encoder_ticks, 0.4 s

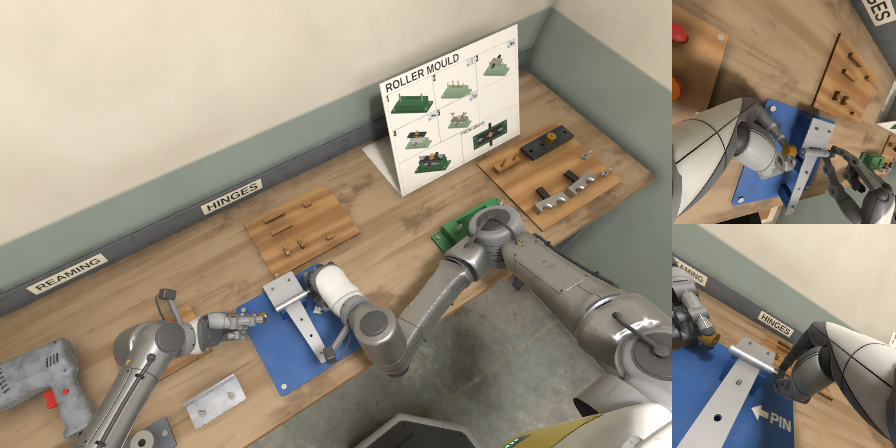R joints 54 28 -85 122 -8 -102 103, 558 16 62, 42 7 -91, 91 -7 41, 5, tips 16 36 134, 17 64 135, 7 49 67, -11 47 60. L joints 55 63 -67 102 123 -51 80, 567 144 58, -42 -89 -14, -42 6 91, 7, tips 16 -35 134, 17 -67 135, 7 -48 71, -11 -46 63. Torso joints 721. Camera 252 183 935, 41 -30 -86, -57 -82 2
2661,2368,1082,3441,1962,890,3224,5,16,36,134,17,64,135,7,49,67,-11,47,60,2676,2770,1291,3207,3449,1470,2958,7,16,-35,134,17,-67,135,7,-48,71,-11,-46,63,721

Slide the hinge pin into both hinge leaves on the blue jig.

2663,2354,1080,3429,1955,886,3224,0,15,49,130,19,52,131,7,48,68,-11,46,60,2676,2770,1291,3208,3448,1470,2958,0,16,-42,133,17,-60,134,7,-48,71,-11,-46,63,721
